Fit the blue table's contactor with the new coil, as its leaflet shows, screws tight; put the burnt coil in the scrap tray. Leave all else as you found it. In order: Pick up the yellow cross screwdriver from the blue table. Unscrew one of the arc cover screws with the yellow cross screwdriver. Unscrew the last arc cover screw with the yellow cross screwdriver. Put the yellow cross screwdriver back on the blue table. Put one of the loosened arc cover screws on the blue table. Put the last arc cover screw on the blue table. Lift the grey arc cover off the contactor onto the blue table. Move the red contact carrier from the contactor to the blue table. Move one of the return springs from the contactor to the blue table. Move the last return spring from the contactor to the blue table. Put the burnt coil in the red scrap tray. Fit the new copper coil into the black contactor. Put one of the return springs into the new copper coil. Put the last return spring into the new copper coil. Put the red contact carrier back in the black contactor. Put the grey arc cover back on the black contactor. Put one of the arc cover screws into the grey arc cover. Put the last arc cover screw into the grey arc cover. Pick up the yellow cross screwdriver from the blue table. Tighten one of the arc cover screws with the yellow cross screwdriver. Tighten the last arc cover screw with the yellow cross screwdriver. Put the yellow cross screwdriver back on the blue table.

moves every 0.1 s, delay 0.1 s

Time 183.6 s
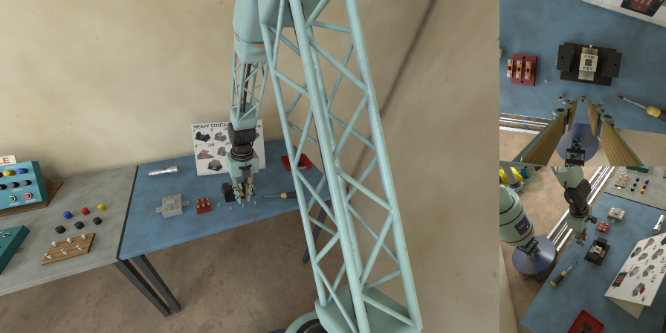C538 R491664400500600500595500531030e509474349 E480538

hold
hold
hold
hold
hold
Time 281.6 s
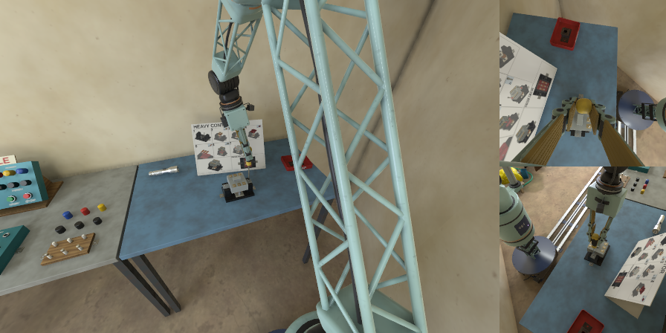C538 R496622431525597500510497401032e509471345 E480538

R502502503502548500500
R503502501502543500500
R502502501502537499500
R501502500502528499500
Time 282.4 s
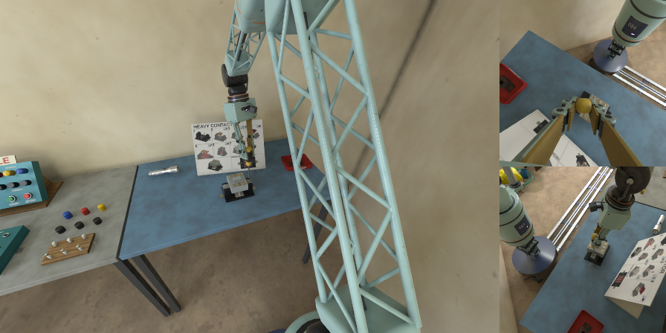C538 R497622432516597481426499433031e512476354 E480538

hold
R501501500500498501500
R500499499500492500500
R499496498500485500500
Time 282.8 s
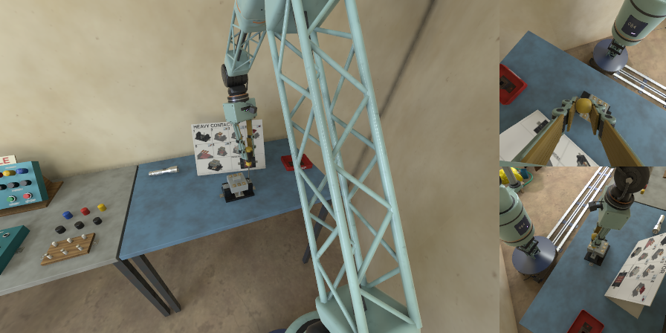C538 R497622432515597481427498432031e513475353 E480538

R498495497500476500500
R499496496500467500500
R500499497500458500500
R500498497501453500500
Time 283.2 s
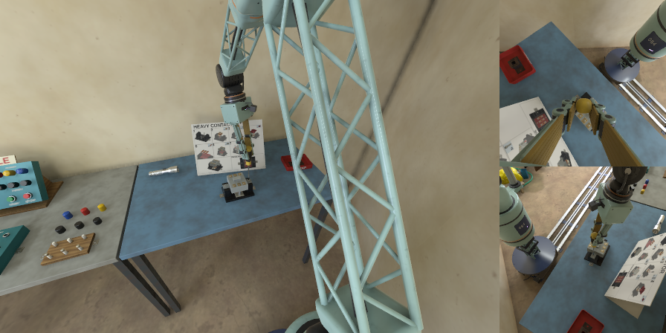C538 R497621431522597489462498408032e510472347 E480538

R501498497501452500500
R502499497501452500500
R501499498500455500500
R501498499500458500500
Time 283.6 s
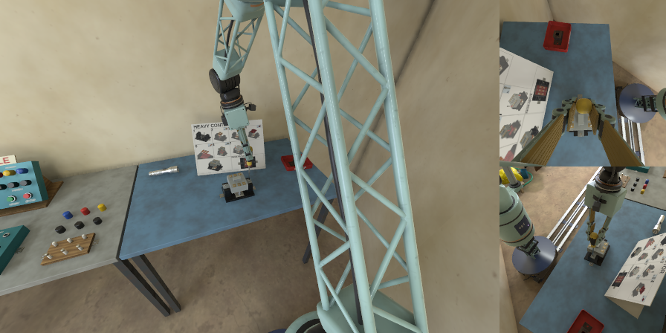C538 R497621430523597507534499406032e511465336 E480538

R502499499500460500500
R502499499500463501500
R502499499500466501500
R502499500499468500500
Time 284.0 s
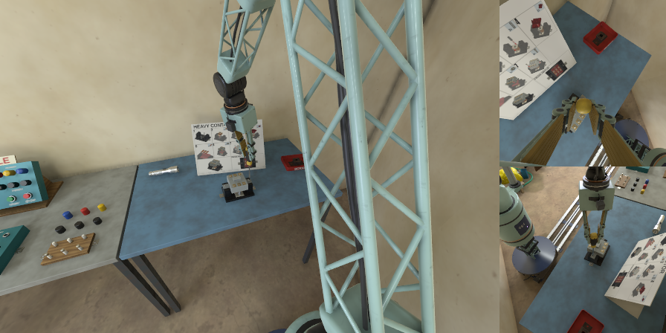C538 R497620429515597519581499442032e516460329 E480538

R502500500500469500500
R501500500500471500500
R501499500500473501500
R501500501499474501500
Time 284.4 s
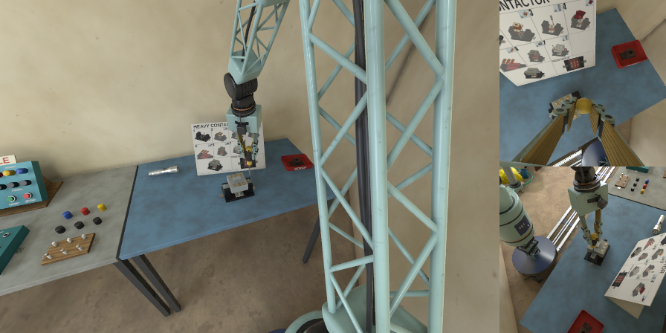C538 R498620429505597524599498485032e521458326 E480538

R502500501499475500500
R502499500500476500500
R501499500500476500500
R501500501500476501500
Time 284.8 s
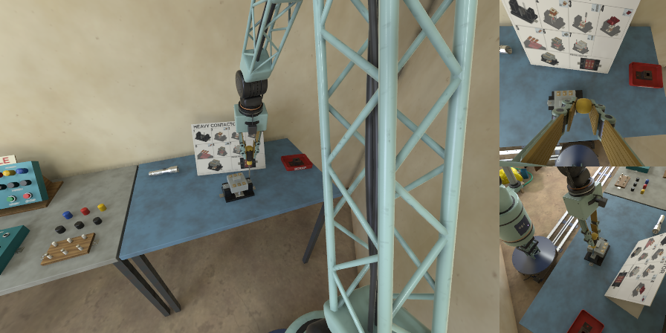C538 R499620429496597524597498523032e524457326 E480538

R501500502500476501500
R501500501500475501500
R501500501500474500500
R501500502500473500500
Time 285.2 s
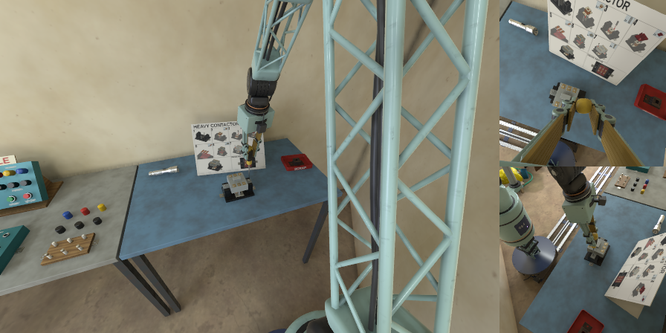C538 R499620430487597521582498557032e528458328 E480538

R501500502500473500500
R501500501500471500500
R500500502500469500500
R500500503499467500500
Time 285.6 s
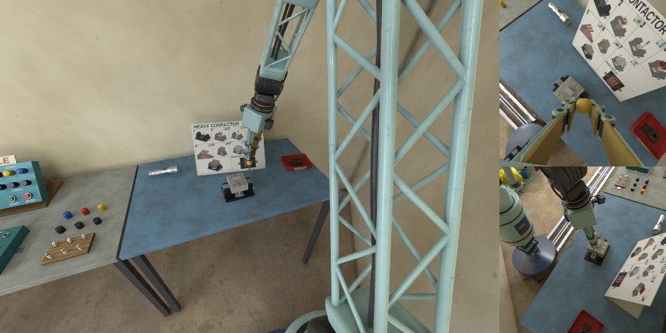C538 R499620431480597512544498590032e530460333 E480538

R500500503499465501500
R500500502499463501500
R499500502500460500500
R498501502500458500500
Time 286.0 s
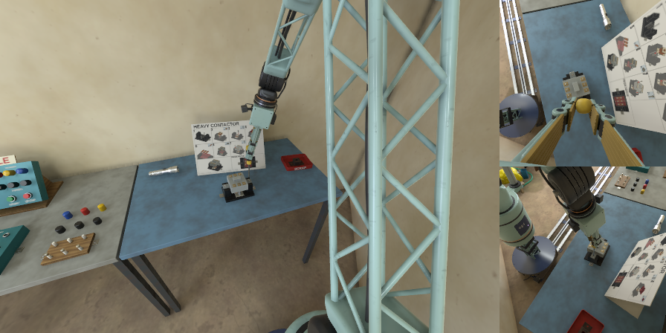C538 R499620432476597500496499600032e531465341 E480538

R499501501500459500500
R500501501500462500500
R499501500500468500500
R499502500500477500500
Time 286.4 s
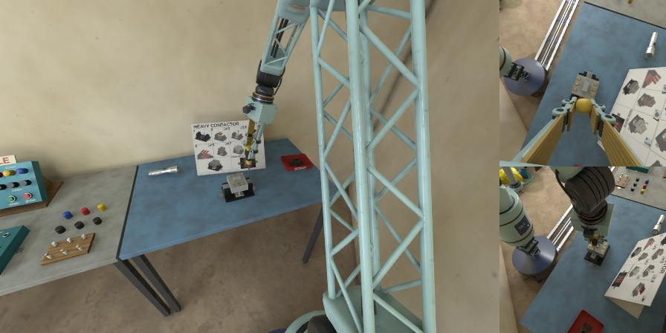C538 R499620432480597487440499580032e529470349 E480538

R500503500500487500500
R501504499500495500500
R501504499500503500500
R502503499500511500500
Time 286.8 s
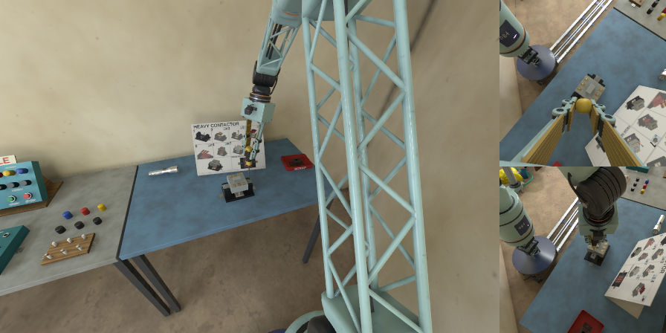C538 R499622432483597483427499569032e528471351 E480538

R502502498500520500500
R501502497500530500500
R500502496499537499500
R499502497499541499500
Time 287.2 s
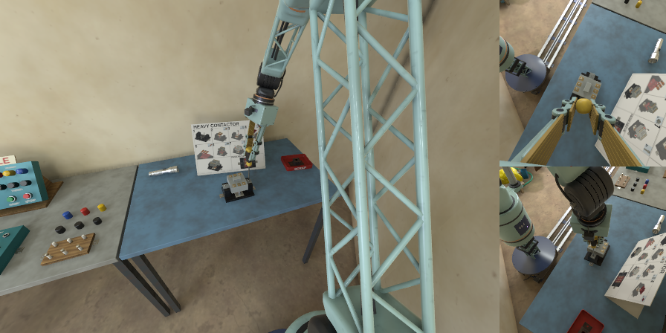C538 R500622431477597492457497590031e531467344 E480538

R499502498498542499500
R499502498498540500500
R499502499498537500500
R499502499498534500500
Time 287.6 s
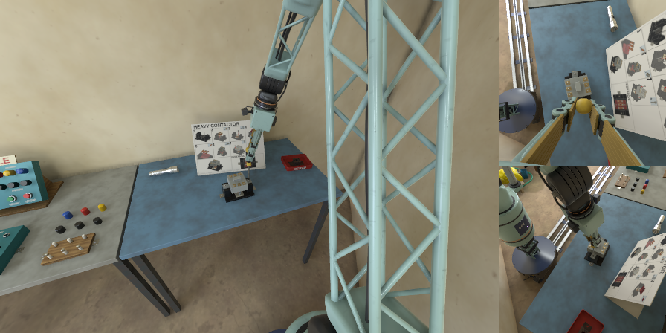C538 R499622430477597508518497598031e531461335 E480538

R498502499498532500500
R498502499498530501500
R499502499498528501500
R499502500498527501500
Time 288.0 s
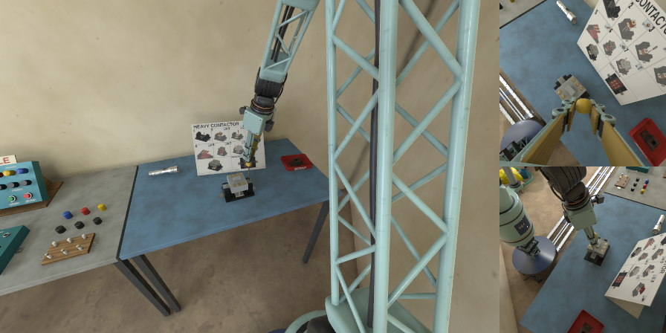C538 R499622430483597518566497575031e529459330 E480538

R498502499499526501500
R498502499499525501500
R499502500499524501500
R499502501499524501500
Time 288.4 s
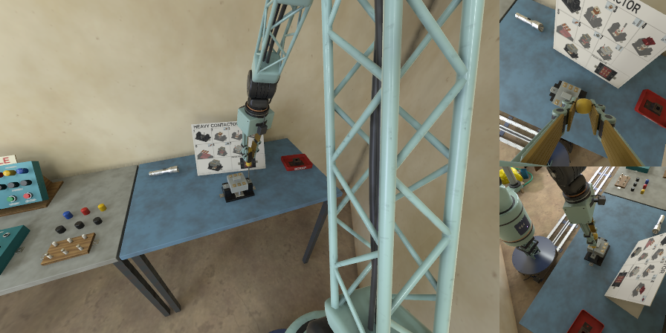C538 R498622429491597523588497548031e525458327 E480538

R499502500499523501500
R499502500500523501500
R499502500500524501500
R499502500500524502500
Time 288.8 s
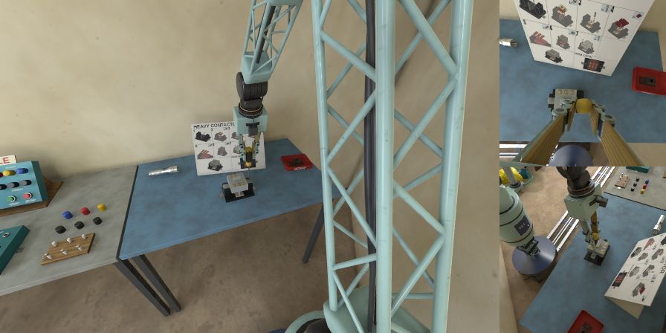C538 R498622429499597525599497513031e522458327 E480538

R498502501499525502500
R498502501500526501500
R498502501500527501500
R500502500500528502500
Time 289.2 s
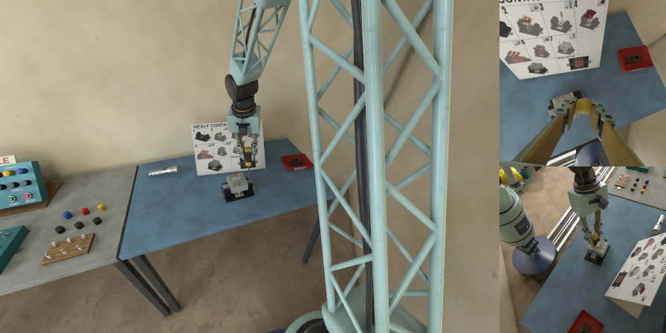C538 R497622430509597523597497475031e517460329 E480538

R501502500501525502500
R500502500501519501500
R500502500500513501500
hold
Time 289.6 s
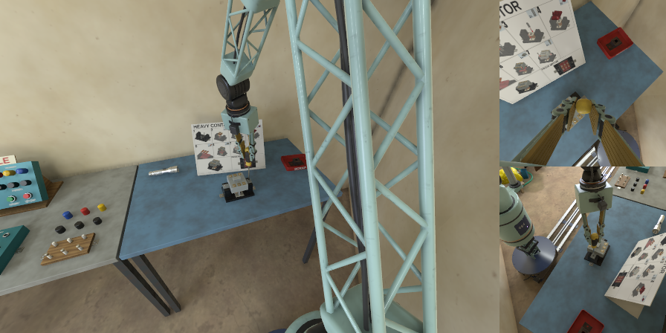C538 R497622430515597520584498446031e515461331 E480538

R501502500
hold
hold
R500502502500505500500
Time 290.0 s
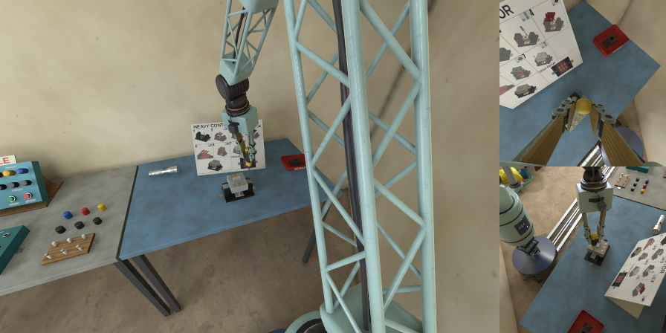C538 R497622429515597519582499443031e515461331 E480538

R500502502499510500500
R499502503500516501500
R500502502501521501500
R499502502501528500500
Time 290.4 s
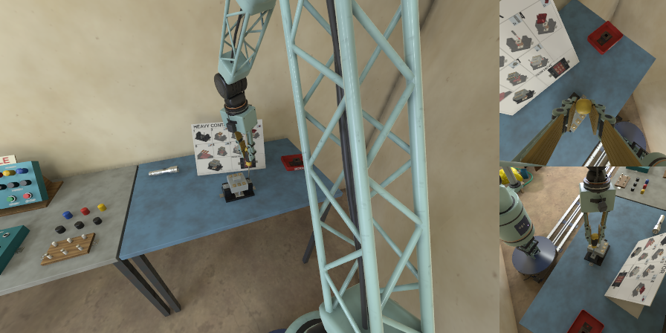C538 R497622430518597515572498430031e513463334 E480538

R499502502501533500500
R500502501501531500500
R501502500502527501500
R501502500502522500500
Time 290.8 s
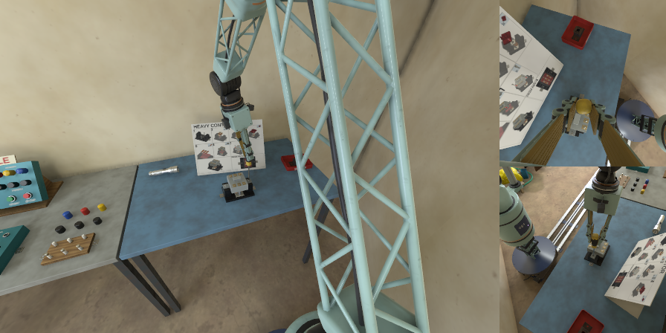C538 R496622431523597506536498407031e511467339 E480538

R500502500501516500500
R500502500501509500500
R501502500501505500500
hold
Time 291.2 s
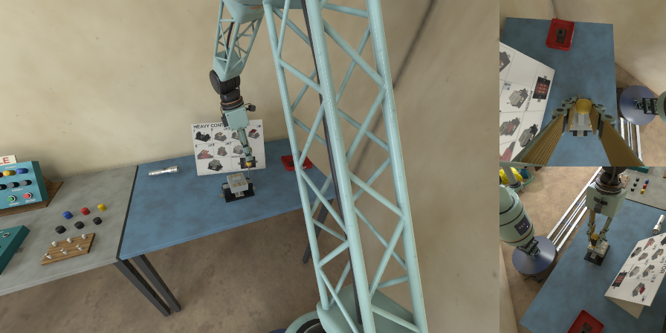C538 R496622431523597503520499402031e510468341 E480538

hold
R501500500500499500500
R501498500500495501500
R501494500
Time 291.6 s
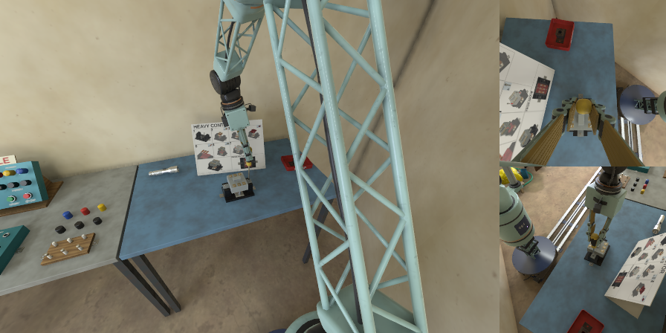C538 R497622430523597504522499402031e511467340 E480538

R500488500500497500500
R499482500498495500500
R498479499497491500500
R496483499495484500500
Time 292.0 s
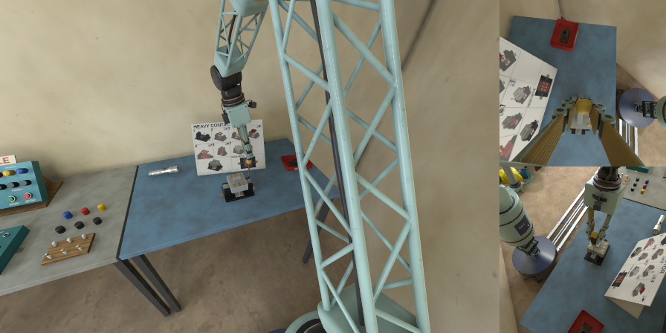C538 R497616431522598504529498404031e512465336 E480538

R494487499493478500500
R493493499492472501500
R492497498491468501500
R492499497491466502500
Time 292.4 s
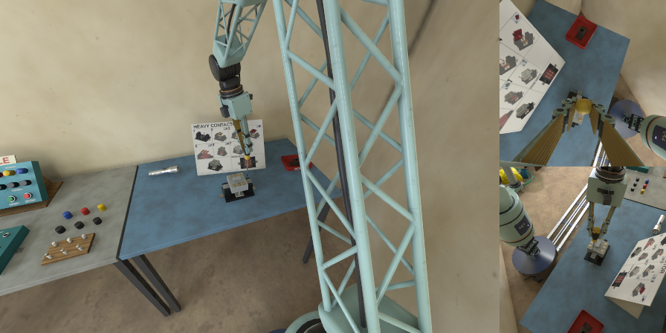C538 R494611430520598502562489423031e512464336 E480538

R492499497491466502500
R492498497492466503500
R492499498492466503500
R492499498492466503500
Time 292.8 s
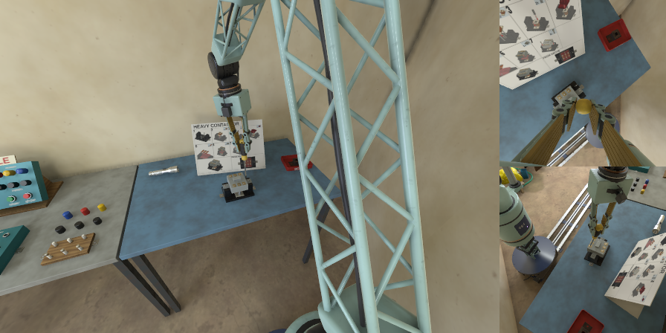C538 R490610429517599499593484467031e512465336 E480538

R492499498492465503500
R492498497492465504500
R491499497493466504500
R492499498493466504500
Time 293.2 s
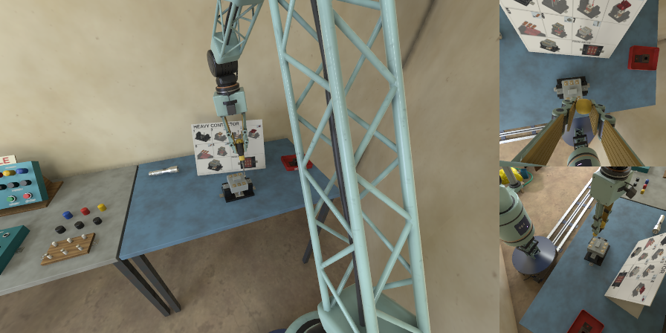C538 R487610428514599495597488522031e511465337 E480538

R492499498493465505500
R492499498493465505500
R492499497494466505500
R492499497494466506500
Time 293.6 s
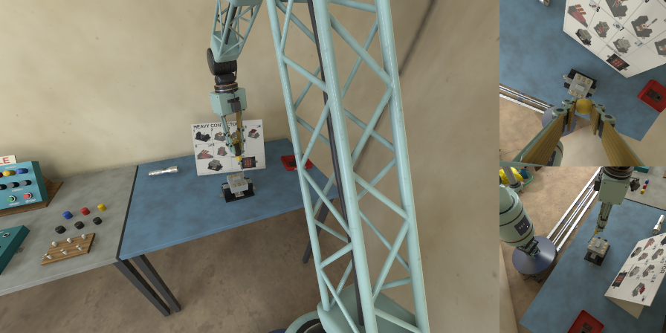C538 R483610427511599491572498569031e511466339 E480538

R492498497495466506500
R492498498495465506500
R492498498495465506500
R492499498495466507500
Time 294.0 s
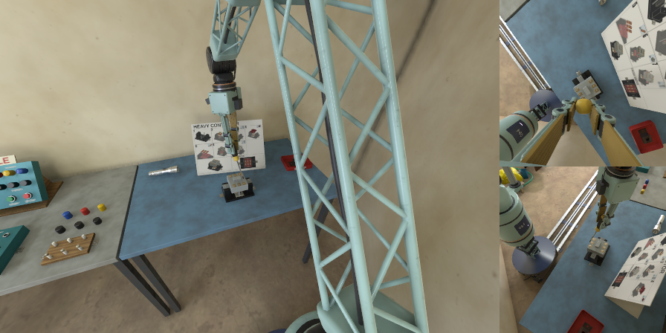C538 R479609425507599489526509596031e510467340 E480538

R491499497495466507500
R492499497496466508500
R492499498496466508500
R492498498497465508500
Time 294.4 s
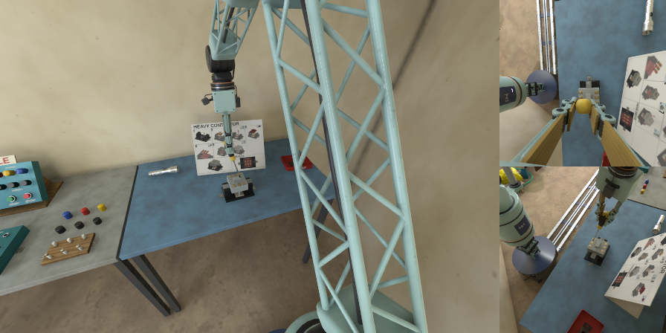C538 R476608424504599485472516595031e510468341 E480538

R491499498497465508500
R492499497497466508500
R492499498497466509500
R492499497497466509500
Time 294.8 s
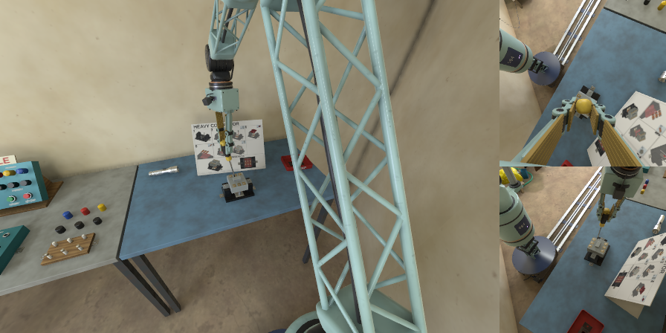C538 R472608423501598482426513566031e509469342 E480538

R493500497498467509500
R493504498498471508500
R494509499499476507500
R496518500499483506500
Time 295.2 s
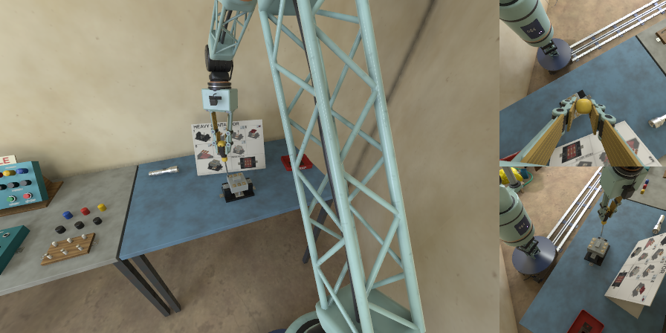C538 R469609422498598479403503524031e508470344 E480538

R498522499500489504500
R499521500500494502500
R499515499
R500507500
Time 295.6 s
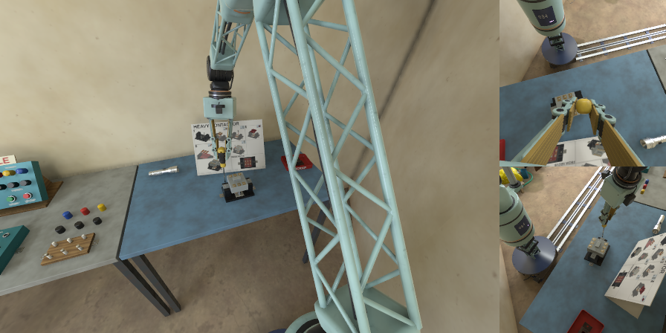C538 R468618422497597477400499509031e507474348 E480538

hold
R500499500
hold
hold
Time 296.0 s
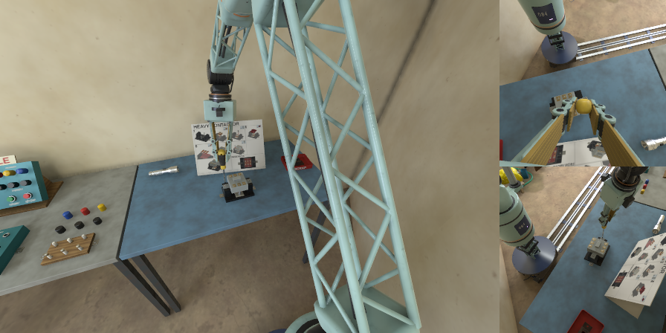C538 R468619422497597478400499509031e507473348 E480538

R500501500
R499502500
R499503500
R500504500
R501504500
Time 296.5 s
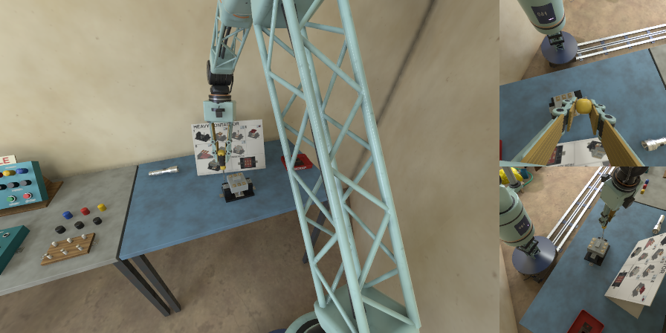C538 R467620422497597477400499509031e506474349 E480538

R501503500500501501500
R501502500500507500500
R502503500500514500500
R503503499500524500500
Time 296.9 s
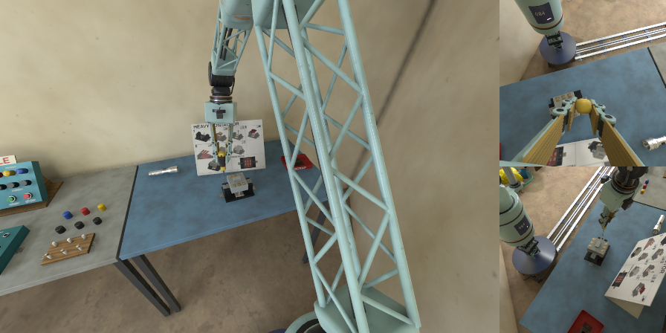C538 R468621422495597477401499516031e508474349 E480538

R503503498500534500500
R502503497500541499500
R501503497499545498500
R500503497499546498500
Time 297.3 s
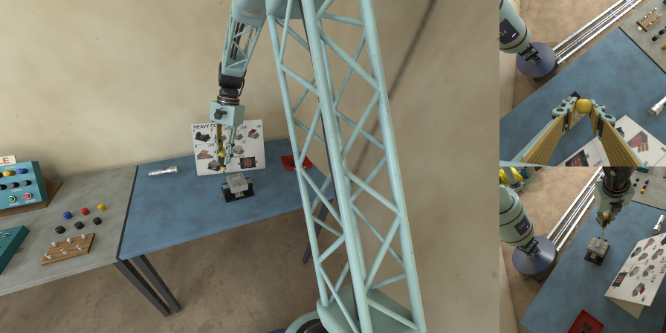C538 R469621421483597484424497565031e514468343 E480538

R500503498498545499500
R500503498498542499500
R499503499498539499500
R499503498498538500500
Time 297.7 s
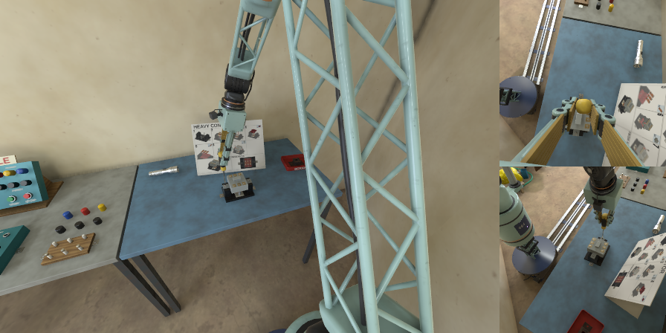C538 R469621420477597499481497598031e517463334 E480538

R499503499498536500500
R499503499498533500500
R499503499498531500500
R499503499499530500500
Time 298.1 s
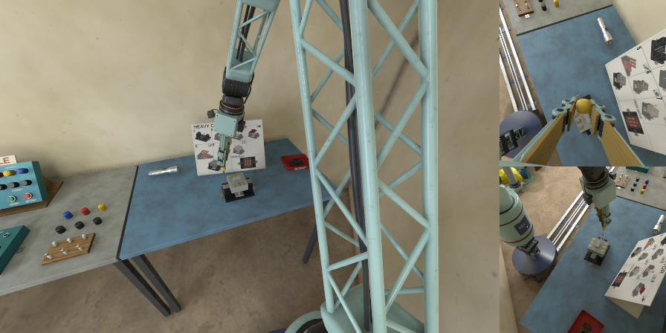C538 R468621420479597510535497594031e516460328 E480538

R499503499499529501500
R499503500499527501500
R499503500499526501500
R499503500499525501500
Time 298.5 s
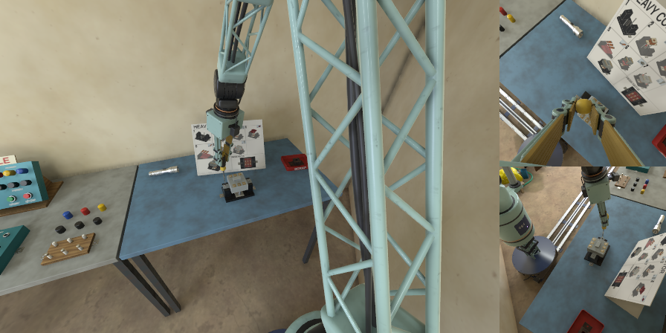C538 R468621420486597518571498570031e514458324 E480538

R499503500499525501500
R499503500499525501500
R499502499500525501500
R498502499500525501500
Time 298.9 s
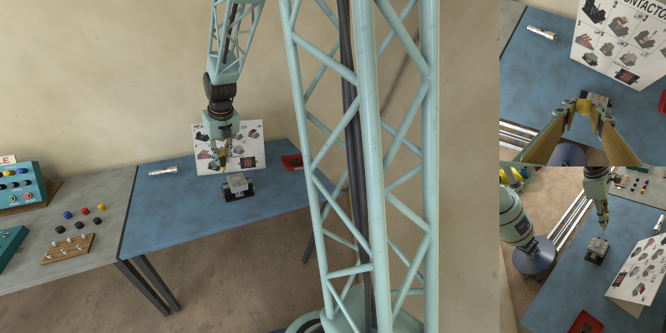C538 R468621420493597522592498538031e510458323 E480538

R498502500500525501500
R498502501500526501500
R498502501500528501500
R499502501500529501500
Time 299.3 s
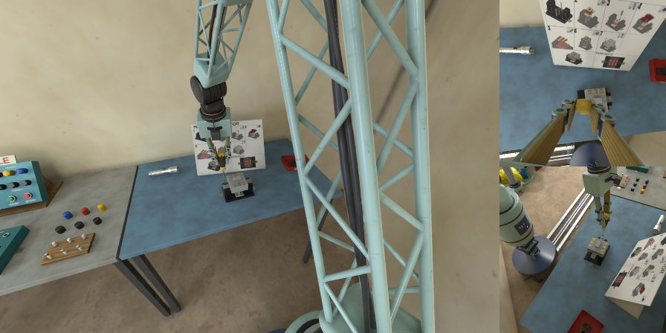C538 R467621420503597523600497499031e506460324 E480538

R499502501500531502500
R499502501500533502500
R498502502500534501500
R498502502501536501500
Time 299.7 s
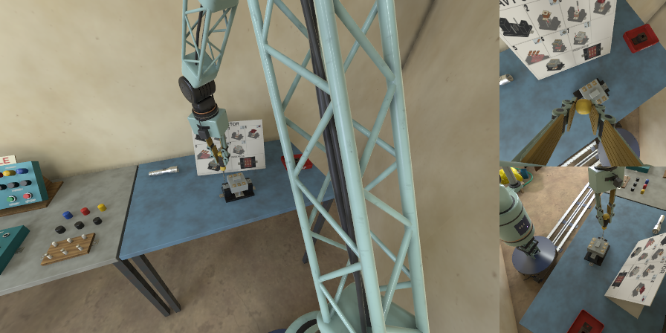C538 R466621420513597519587497452031e500463328 E480538

R500502502501539501500
R500502503501541502500
R501502503502543501500
R501502502502545501500
